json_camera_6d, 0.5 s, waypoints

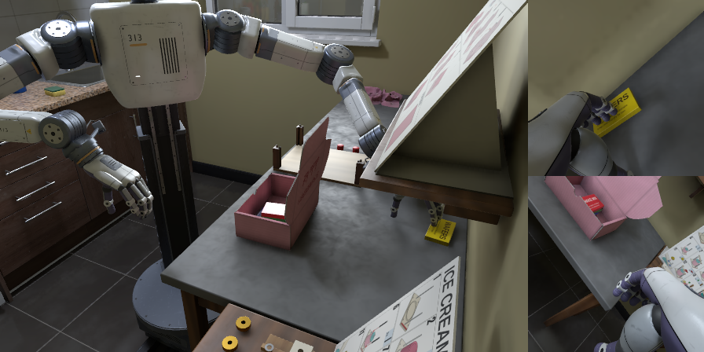R -314 77 874, 1 91 41, 99 4 -12, 68, tips 15 5 125, 21 88 125, 4 88 125, -13 89 122, -28 90 109. L 396 108 998, 12 90 41, -82 -14 55, 87, tips 15 4 125, 21 -99 126, 4 -97 126, -12 -99 122, -28 -97 106. Base. Camera 602, -2 -88 -47
{"right": {"position": [-0.314, 0.077, 0.874], "rotation": [0.124, -0.405, 0.906, 0.992, 0.037, -0.119], "gripper": 0.068, "thumb": [0.015, 0.005, 0.125], "index": [0.021, 0.088, 0.125], "middle": [0.004, 0.088, 0.125], "ring": [-0.013, 0.089, 0.122], "little": [-0.028, 0.090, 0.109]}, "left": {"position": [0.396, 0.108, 0.998], "rotation": [-0.555, 0.403, -0.728, -0.823, -0.136, 0.552], "gripper": 0.087, "thumb": [0.015, 0.004, 0.125], "index": [0.021, -0.099, 0.126], "middle": [0.004, -0.097, 0.126], "ring": [-0.012, -0.099, 0.122], "little": [-0.028, -0.097, 0.106]}, "base": [0.000, 0.000, 0.000]}

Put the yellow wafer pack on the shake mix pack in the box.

{"right": {"position": [-0.314, 0.077, 0.874], "rotation": [0.119, -0.412, 0.903, 0.993, 0.036, -0.115], "gripper": 0.068, "thumb": [0.015, 0.005, 0.125], "index": [0.021, 0.088, 0.125], "middle": [0.004, 0.089, 0.125], "ring": [-0.013, 0.089, 0.121], "little": [-0.028, 0.090, 0.109]}, "left": {"position": [0.440, 0.124, 0.973], "rotation": [-0.556, 0.403, -0.727, -0.821, -0.131, 0.556], "gripper": 0.090, "thumb": [0.015, 0.005, 0.125], "index": [0.021, -0.099, 0.125], "middle": [0.004, -0.098, 0.126], "ring": [-0.012, -0.100, 0.122], "little": [-0.028, -0.099, 0.105]}, "base": [0.000, 0.000, 0.000]}
